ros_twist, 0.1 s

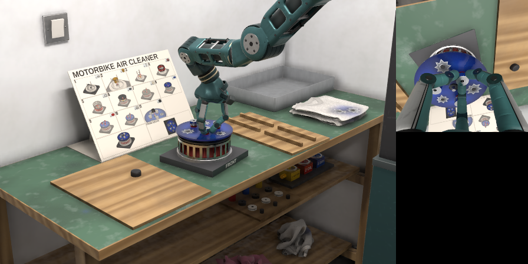R 541 -66 920, 9 8 -99, 68 72 12, 18, tips 0 -16 151, 14 8 151, -17 10 153. Base. Camera -536 1198 1541, 62 -70 -36, -75 -66 0

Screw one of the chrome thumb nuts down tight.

twist: {linear: {x: -0.002, y: 0.005, z: -0.001}, angular: {x: -0.04, y: 0.03, z: -2.06}}
gripper: {position: 0.003}
thumb: {thumb_x: 0.000, thumb_y: 0.000, thumb_z: 0.000}
index: {index_x: 0.000, index_y: 0.000, index_z: 0.000}
middle: {middle_x: 0.000, middle_y: 0.000, middle_z: 0.000}
cmd_vel: {linear: {x: 0.000, y: 0.000}, angular: {z: 0.00}}
